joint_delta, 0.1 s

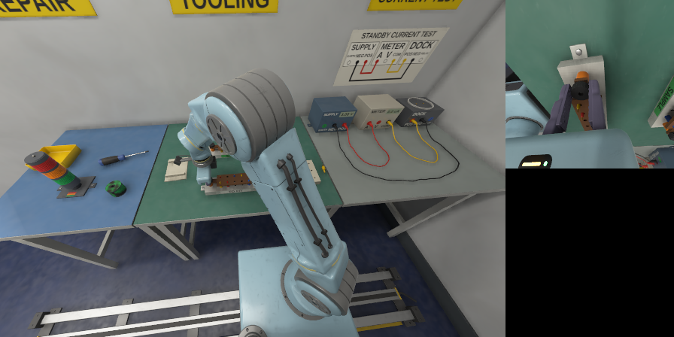R joints -47 28 -10 106 -7 53 105, 430 312 61, 0 1 -100, 100 7 0, 25. Torso joints 351. Base. Camera 17 177 584, 64 -6 -77, -10 -100 0

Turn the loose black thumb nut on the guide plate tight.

R489499485504510498546490 B500500500
